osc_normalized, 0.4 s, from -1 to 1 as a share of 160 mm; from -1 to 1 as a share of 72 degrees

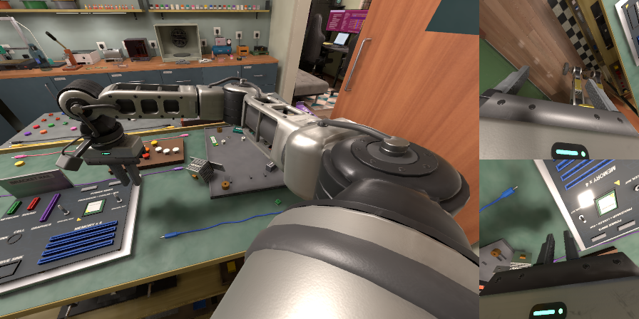R 495 -165 107, 1 0 -100, 80 60 0, 19. L 381 385 317, 0 0 -100, 0 -100 0, 110. Base. Head -55 40. Camera 89 -70 437, 44 -63 -64, -82 -57 0

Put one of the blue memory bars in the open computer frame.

[-0.384, -0.434, -0.015, -0.001, 0.000, -0.174, 0.65, 0.000, 0.000, 0.000, 0.000, 0.000, 0.000, -1.00, 0.000, 0.000, 0.000, 0.000, 0.000]
